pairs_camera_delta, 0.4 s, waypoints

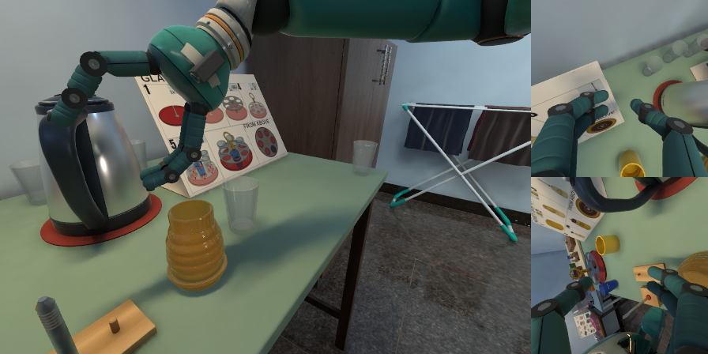R -152 -31 244, -64 75 -16, 53 58 61, 77, tips 0 -47 146, 12 47 146, -12 47 147. L -530 -120 256, -21 67 72, 88 -19 43, 30, tips 0 24 145, 12 -23 147, -12 -23 146. Base. Head -44 22. Camera 247, 0 -93 -37

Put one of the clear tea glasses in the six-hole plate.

R: position x=+0 y=+0 z=-1 grip=+1 thumb thumb_x=+0 thumb_y=+0 thumb_z=+0 index index_x=+0 index_y=+0 index_z=+0 | L: position x=+1 y=+0 z=-1 rotation rx=+0.2 ry=+0.0 rz=+0.1 grip=+1 thumb thumb_x=+0 thumb_y=+0 thumb_z=+0 index index_x=+0 index_y=+0 index_z=+0 middle middle_x=+0 middle_y=+0 middle_z=+0 | base forward=+25 left=-18 turn_left=-10.1 | head pan=+0.1 tilt=+0.0
